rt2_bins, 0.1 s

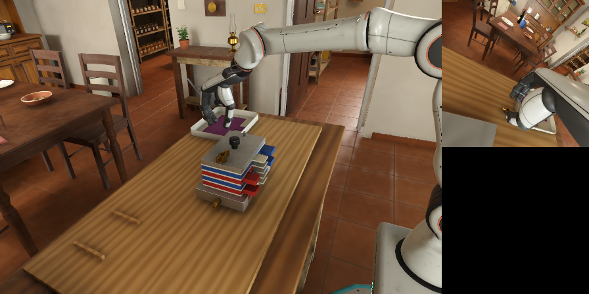R 714 -117 153, -1 0 -100, 98 -22 -1, 38, tips 21 37 177, 34 96 178, 9 96 178, -14 57 94, -30 55 84. Base. Camera 302 627 566, 41 -75 -52, -89 -46 -5

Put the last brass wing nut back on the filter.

0 131 122 112 127 127 133 184 128 128 128 128 128 128 128 128 128 128 128 128 128 128 128 128 128 128
